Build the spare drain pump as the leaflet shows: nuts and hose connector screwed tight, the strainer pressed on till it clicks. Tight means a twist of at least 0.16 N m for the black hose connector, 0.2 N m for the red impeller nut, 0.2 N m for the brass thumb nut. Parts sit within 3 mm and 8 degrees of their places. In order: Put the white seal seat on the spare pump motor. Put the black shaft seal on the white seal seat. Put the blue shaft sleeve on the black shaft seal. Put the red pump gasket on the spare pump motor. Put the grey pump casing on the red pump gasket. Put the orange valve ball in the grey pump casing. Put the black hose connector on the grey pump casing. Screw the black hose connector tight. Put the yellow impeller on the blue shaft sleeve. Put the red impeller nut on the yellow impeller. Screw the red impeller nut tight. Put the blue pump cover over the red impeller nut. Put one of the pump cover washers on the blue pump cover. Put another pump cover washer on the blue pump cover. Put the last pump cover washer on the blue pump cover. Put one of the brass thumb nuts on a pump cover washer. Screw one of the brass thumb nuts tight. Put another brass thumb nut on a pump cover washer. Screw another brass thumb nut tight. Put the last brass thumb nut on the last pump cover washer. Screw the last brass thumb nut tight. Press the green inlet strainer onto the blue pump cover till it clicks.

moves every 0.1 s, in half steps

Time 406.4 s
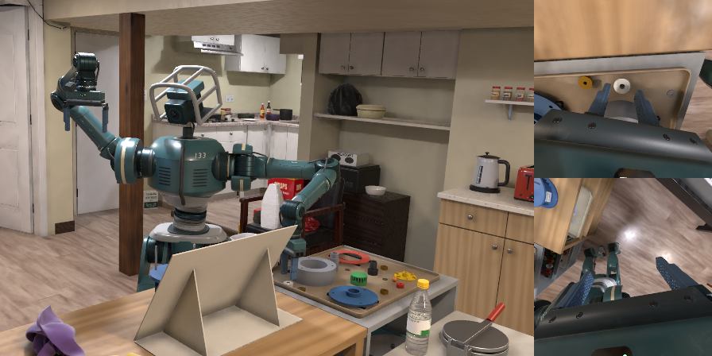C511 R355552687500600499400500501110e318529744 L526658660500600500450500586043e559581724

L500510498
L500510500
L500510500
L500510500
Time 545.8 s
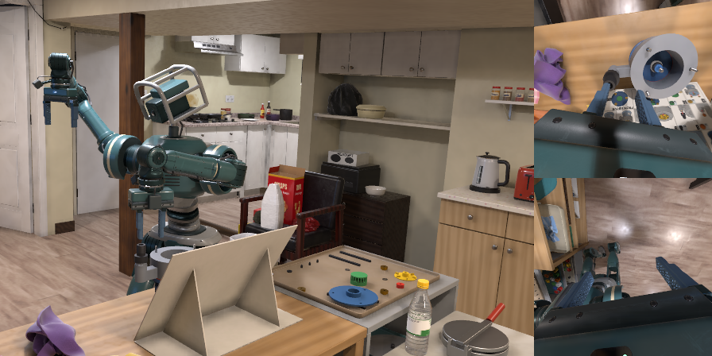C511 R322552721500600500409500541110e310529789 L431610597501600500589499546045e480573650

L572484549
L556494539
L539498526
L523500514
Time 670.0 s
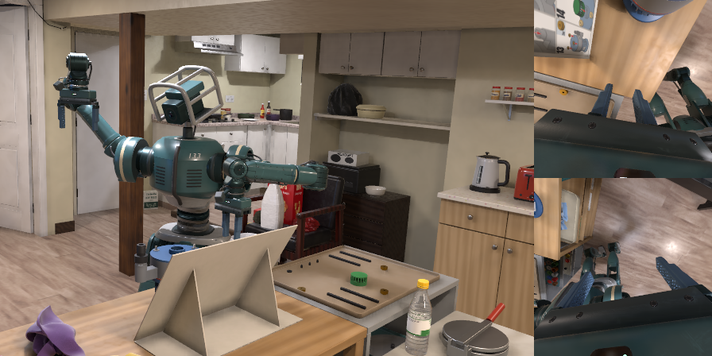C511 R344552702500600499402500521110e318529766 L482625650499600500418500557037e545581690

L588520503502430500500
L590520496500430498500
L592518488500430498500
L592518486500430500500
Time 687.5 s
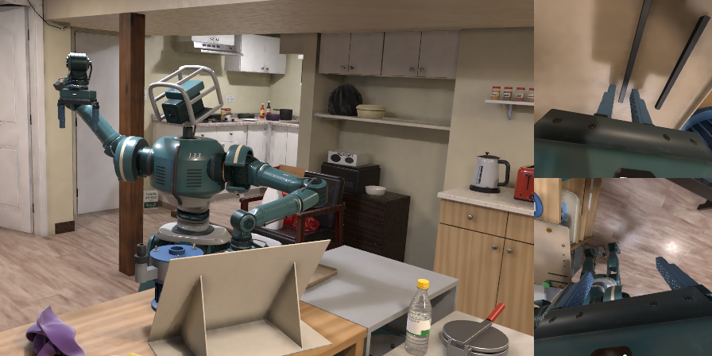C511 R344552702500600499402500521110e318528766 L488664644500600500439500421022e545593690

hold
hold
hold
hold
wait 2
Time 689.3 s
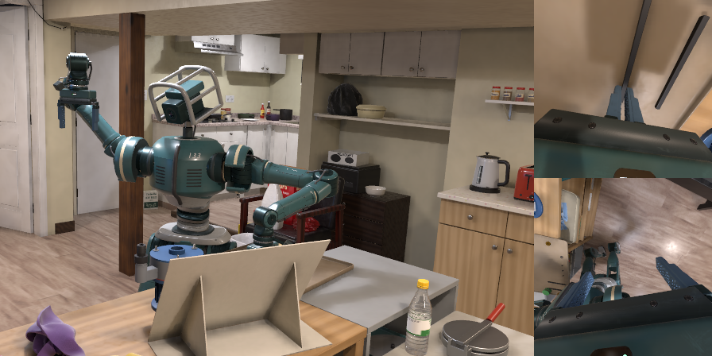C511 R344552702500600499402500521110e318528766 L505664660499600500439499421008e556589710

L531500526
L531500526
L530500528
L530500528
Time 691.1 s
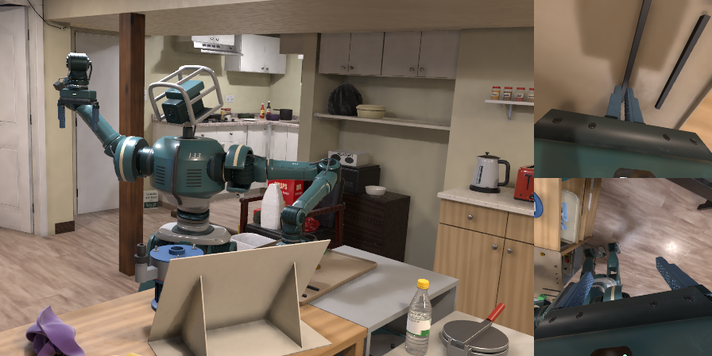C511 R344552702500600499402500521110e318528766 L528664668499600501438500422008e561582729

L550500482499504498500
L550500482499504498500
L548500481
L550500482499504498500e501504502
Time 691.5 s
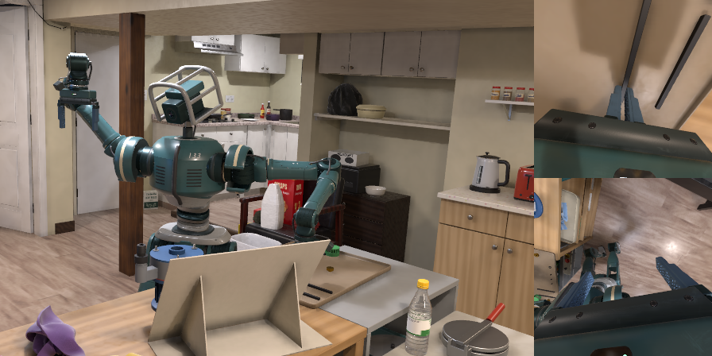C511 R344552702500600499402500521110e318528766 L538664664499600501436500423008e561582730

L548500481e501508502
L550500482497504497500
L550500482
L550500482497504495500
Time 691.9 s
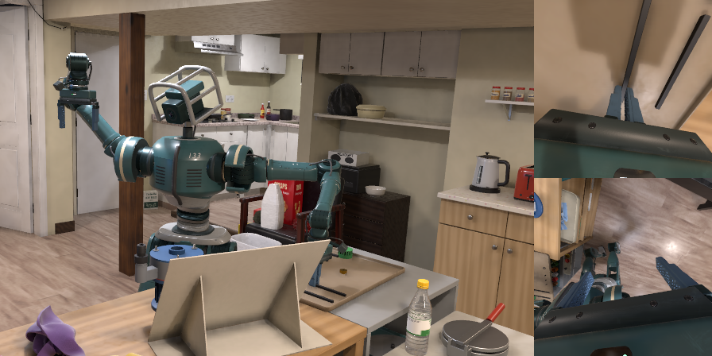C511 R344552702500600499402500521110e318529766 L549664660498600501435500424008e561583730

L548500481
L550500482499504498500
L550500482499504498500
L548500483499504498500
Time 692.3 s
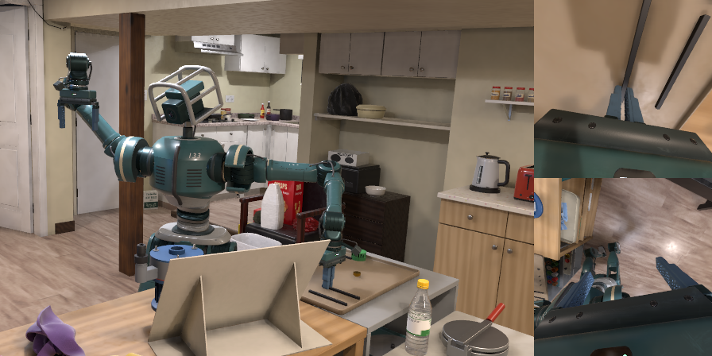C511 R344552702500600499402500521110e318529766 L559664657499600501433500426008e560584727

L548500483499504498500
L550500482
L548500483497504497500
L541500485
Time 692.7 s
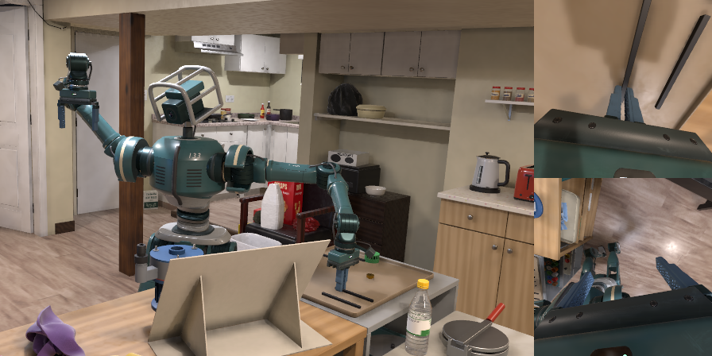C511 R344552702500600499402500521110e318528766 L569664653499600501432500427008e560585723

L530500489
L518500492499502496500
hold
hold
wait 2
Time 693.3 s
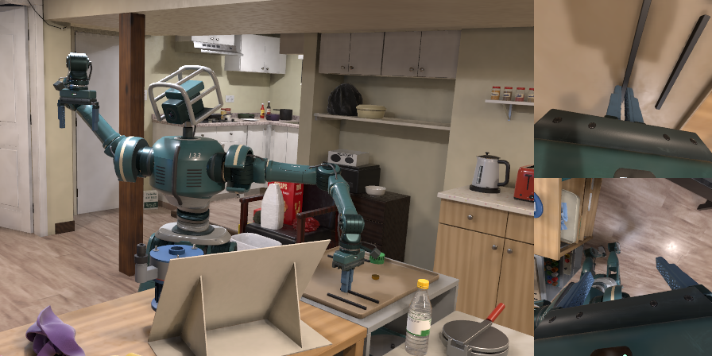C511 R344552702500600499402500521110e318528766 L572664652499600501432501427008e560585721

L500500498499502498518
hold
hold
hold
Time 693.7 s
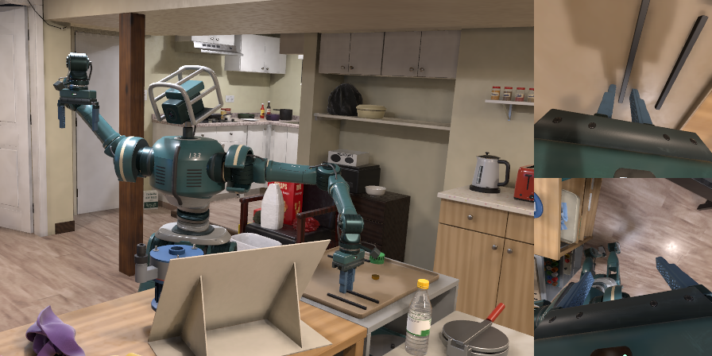C511 R344552702500600499402500521110e318528766 L572664652500600501431501427026e560585721

hold
hold
L501486502
L502464500
L493450502498502500514
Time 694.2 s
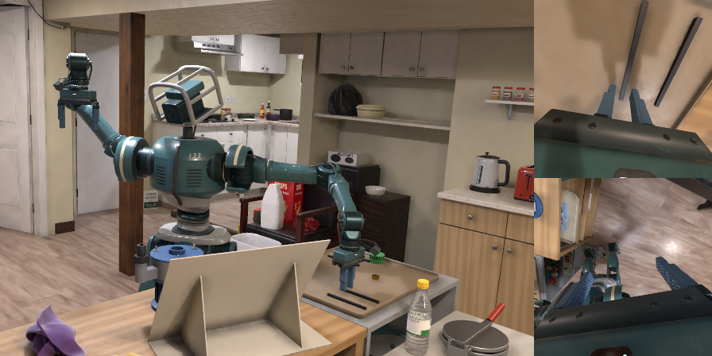C511 R344552702500600499402500521110e318528766 L572660652500600501431501428026e560585723

L482450506500504502500
L474462506496514507500
L472478505492534515500
L470490505489548518500
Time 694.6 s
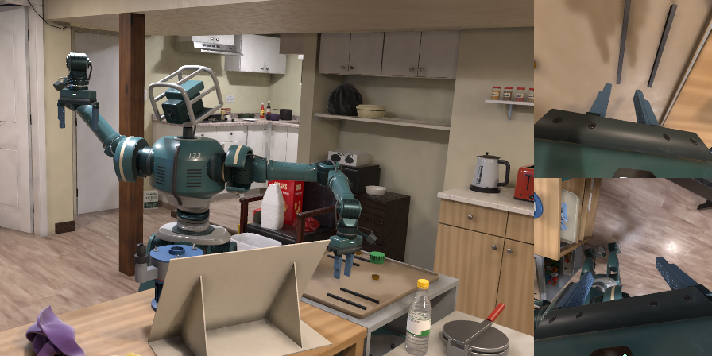C511 R344552702500600499402500521110e318528766 L567652653495600498423495437040e560583727

L470494505485552519500e504502524
L466496506483552520500
L461496509481552520500
L459498508479552517500
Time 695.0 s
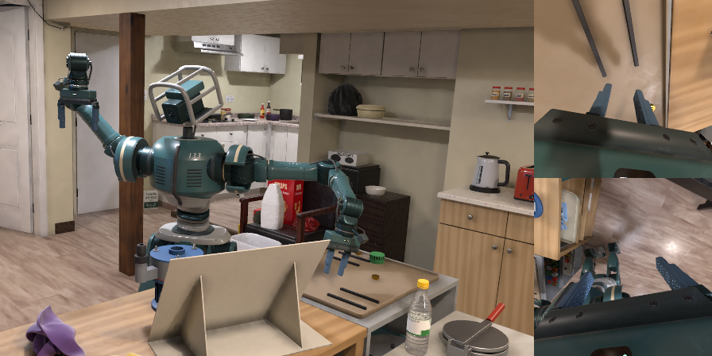C511 R344552702500600499402500521110e318528766 L560651655478597490407476473040e561583732

L459496508475550516500
L459496508473550516500
L458498510471550516500
L459498508470548513500e501510521
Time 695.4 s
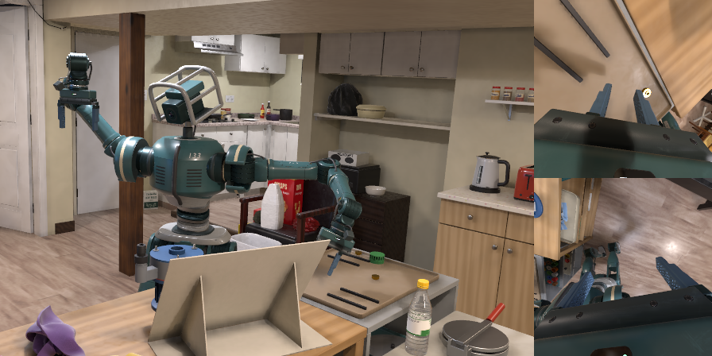C511 R344552702500600499402500521110e318528766 L551651656462591483408464514040e561583737

L459496508468548513500e500512523
L456496510466546512500e501510521
L458496510464544512500e501508521
L460496511462544511500e498512518
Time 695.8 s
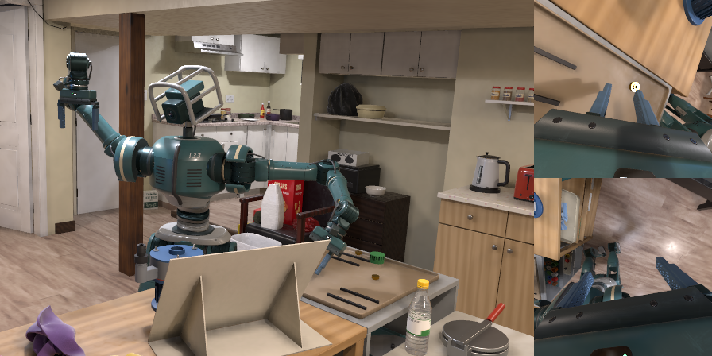C511 R344552702500600499402500521110e318528766 L542650658447582477423465553040e561585742

Re502500500 L463496509462542511500e498518518
L463498507459542508500
L466498506457540508500
L471500507459536508500
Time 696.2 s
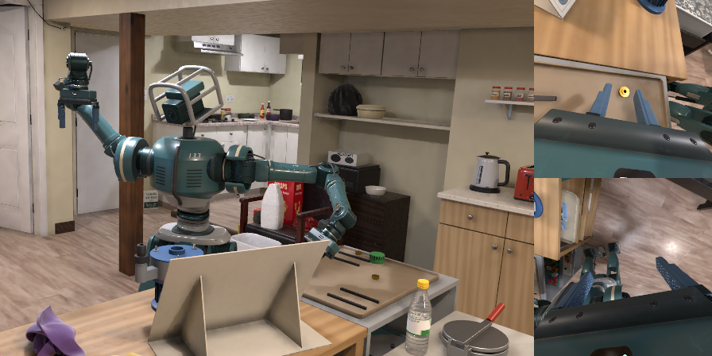C511 R344552702500600499402500521110e319528766 L534650660434570473446481582040e560589746

L478500505461530507500
L481502503470522505500
L480506505481514503500
L482514506489508501500
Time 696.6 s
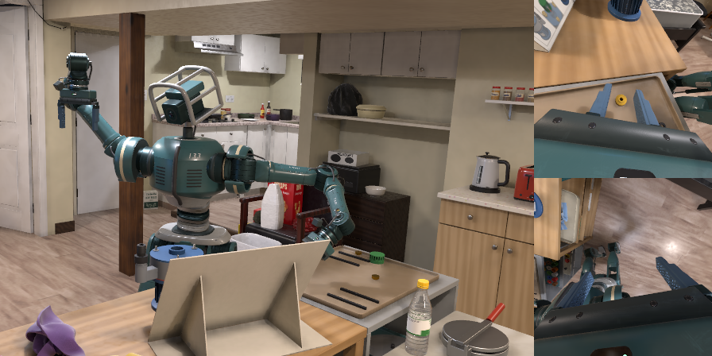C511 R344552702500600499402500521110e319528766 L529650661427561470461499592040e560591747

L486524505
L489528503
L496526501e500510494
L500520500
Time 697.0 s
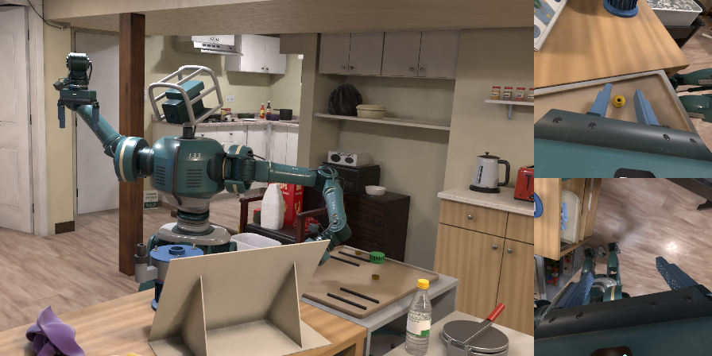C511 R344552702500600499402500521110e319528766 L527656662426560470463501593040e560593747

hold
hold
hold
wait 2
L500502500
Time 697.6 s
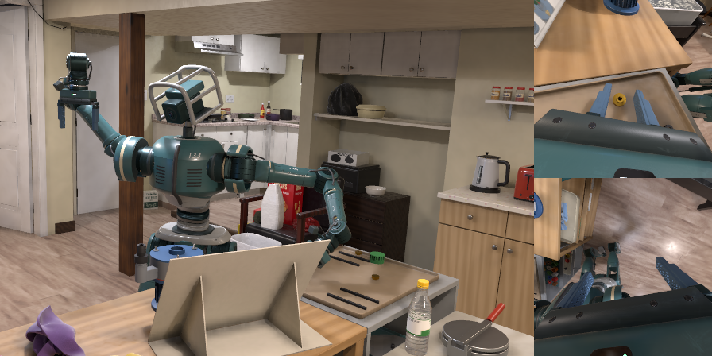C511 R344552702500600499402500521110e318528766 L527657662426560470463501593040e560593746

L502504499
L502506499
L502510500
L500512500
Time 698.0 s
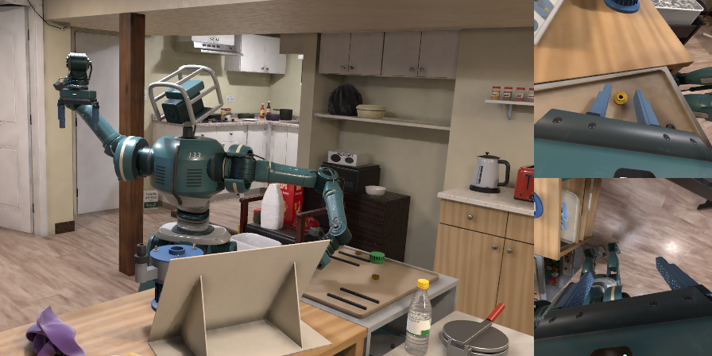C511 R344552702500600499402500521110e318528766 L527659662426560470463501593040e560593746

L500510500
L500510500
L500512500
L500510500
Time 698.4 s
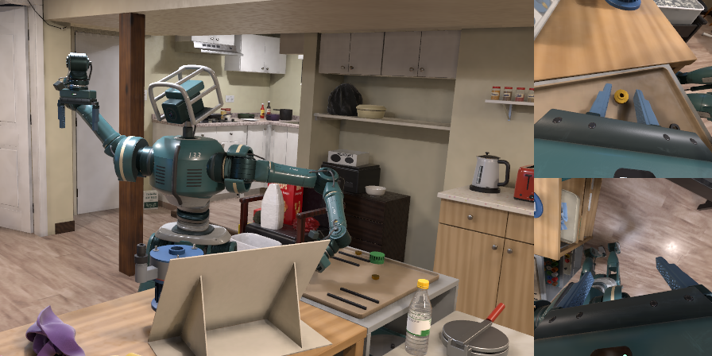C511 R344552702500600499402500521110e318528766 L527661661426560470463501593040e560593744

L500510500
L500510500
L500512500
L500510500
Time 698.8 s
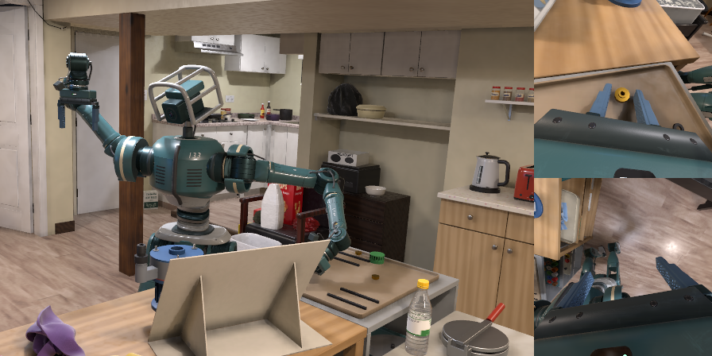C511 R344552702500600499402500521110e318528766 L527663661426560470463501593040e560594743

L500510500
L502500500
hold
hold
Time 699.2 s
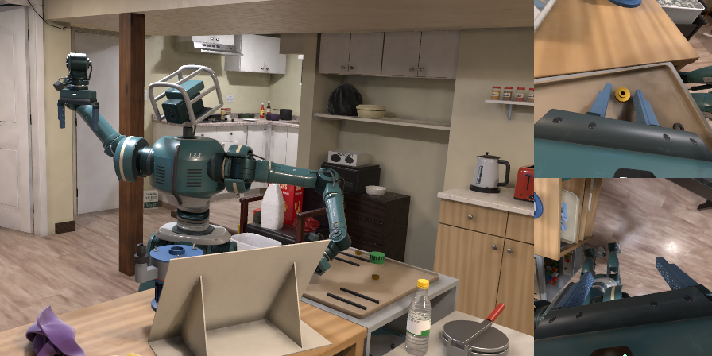C511 R344552702500600499402500521110e318528766 L527663661426560470463500593040e560594743

hold
hold
hold
L500500500500500500478
hold
